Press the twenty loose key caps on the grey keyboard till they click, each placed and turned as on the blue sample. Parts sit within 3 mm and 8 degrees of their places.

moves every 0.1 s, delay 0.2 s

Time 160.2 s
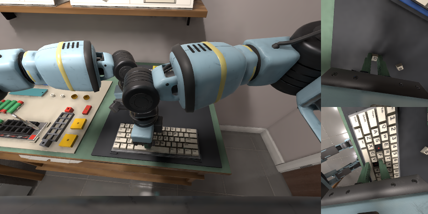C551 R490593288499600492509508599025e567525296 L475602325500600500600500505018e407531291 E500551

hold
hold
R501495499 L500493499500498500500
R503486499500500500500 L501485498500495500500
R510474500502500500500 L502477494500488500500
R519466499503500500500 L503476488500481500500
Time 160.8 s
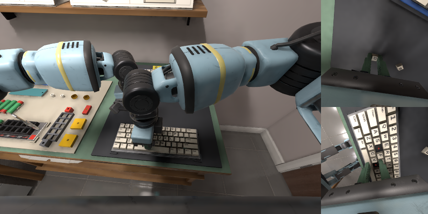C551 R490593287499600493509507599025e567525296 L475601325500600500600500506018e407531291 E500551

R532461499504500500500e532473490 L505482481500475500500
R540462498504500500500 L506490477500470499500
R546468497503500499500 L506496473500468500500
R548477497 L506500472499467500500e499492498
R549487498 L507501472499467500500e499490498
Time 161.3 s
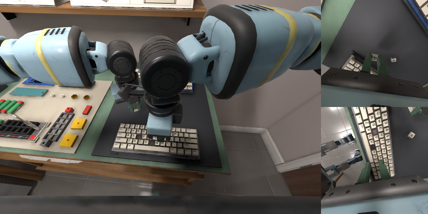C551 R503575287499600499509501600025e580515292 L477592318500600501590500543018e405526290 E500551

R549496497500500500500e550503478 L507500471500467499500
R548499497e548506476 L506502470500467500500
R547499497e545506473 L506501472500468500500
R543501497 L506506474499471500500
R537500498 L505506478499475499500
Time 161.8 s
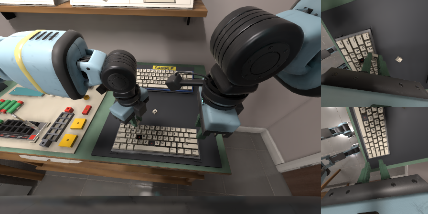C551 R529569285499600501509499600025e606513281 L480591302500600501550499587018e405521289 E500551

R526500499 L503504484499481499500
R516501499 L501502490499488500500
R507500500 L501501496
L500501499500499500500
L500500500
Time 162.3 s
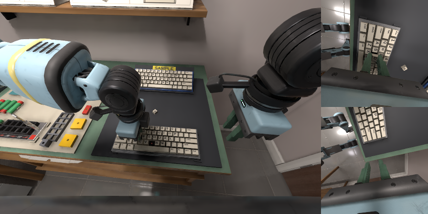C551 R546569284500600500509500600025e622518269 L482593292500600500511500599018e406521289 E500551

hold
hold
hold
L500501500
L500503500500501500500
L500503500
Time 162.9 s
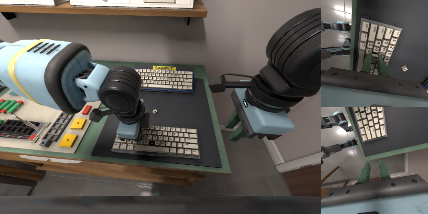C551 R547569284500600500510500600025e622518269 L482594292500600500510500599018e406521289 E500551

L500502500
L500502500
L500501500
hold
hold
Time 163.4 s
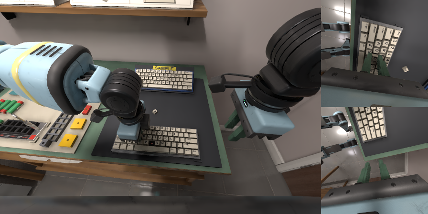C551 R547569284500600500510500600025e622518269 L482595291500600500511500599018e406522290 E500551

L500500500500500500515
L500500500500500500508
hold
hold
L500498498
L499495494498500501500
